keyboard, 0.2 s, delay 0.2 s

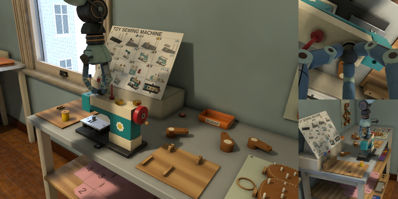R -153 264 745, 9 99 -7, -75 11 66, 19, tips 0 -16 146, 16 8 145, -15 10 144. Base. Camera 435, 2 37 93, 100 -5 0

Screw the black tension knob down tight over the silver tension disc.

> i2 e24 l2 x15 index -1 2 -1 middle -1 -1 0
